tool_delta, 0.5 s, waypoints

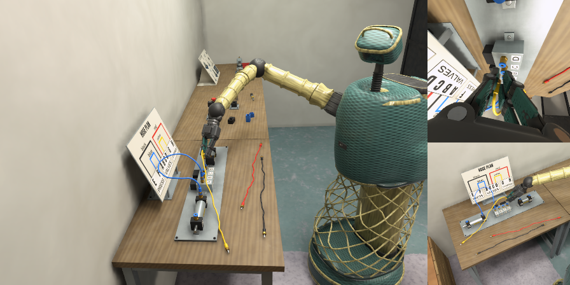R -102 775 1367, -30 72 -63, 90 -1 -43, 11. Base. Camera 1793, -4 46 89, 100 8 0

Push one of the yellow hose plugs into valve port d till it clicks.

R516502515500500500489 B500500500
